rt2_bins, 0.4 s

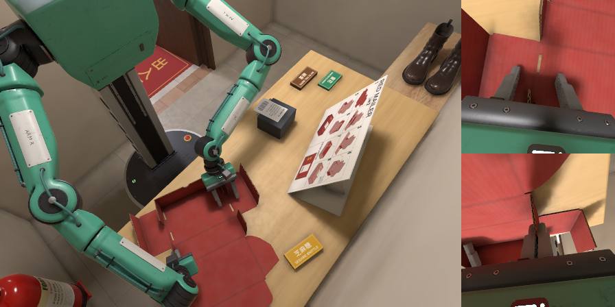R 609 -268 47, -64 21 -74, -32 -95 1, 2. L 583 -14 24, 53 -18 -83, -33 -95 0, 56. Base. Camera 918 -222 994, -41 31 -86, 69 71 -8

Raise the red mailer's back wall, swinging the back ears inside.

0 117 131 135 109 74 131 254 128 128 128 127 128 129 132 128 128 128
